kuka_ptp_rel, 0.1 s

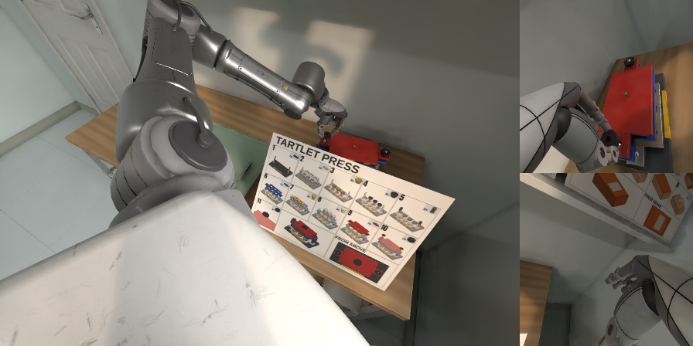R joints 107 49 -56 93 -100 101 -115, 573 -41 542, 0 0 -100, 100 0 0, 104, tips 9 -10 133, 25 112 135, 7 113 135, -11 113 131. L joints 50 88 -77 118 48 -32 50, 594 412 137, 0 0 -100, -96 27 0, 13, tips 15 -30 134, 17 -69 135, 7 -49 68, -11 -47 61. Torso joints 761. Base. Head 58 53. Camera 95 65 651, 32 51 -80, 84 -54 0

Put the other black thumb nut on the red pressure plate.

L: PTP_REL {A1 -0.58, A2 -0.47, A3 0.09, A4 -0.41, A5 -0.79, A6 0.19, A7 0.37}
L: GRIP(0.0)
